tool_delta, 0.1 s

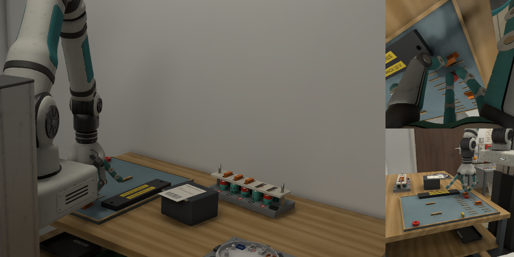R -273 591 1499, 0 100 0, -89 0 45, 24, tips 0 -20 147, 112 -36 130, 12 16 147, -12 16 147, -109 -35 132. Base. Camera 644, 1 26 97, 100 -4 0

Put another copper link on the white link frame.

R499500515500501498501i500500501m500500500r500500500l496499496 B500500500
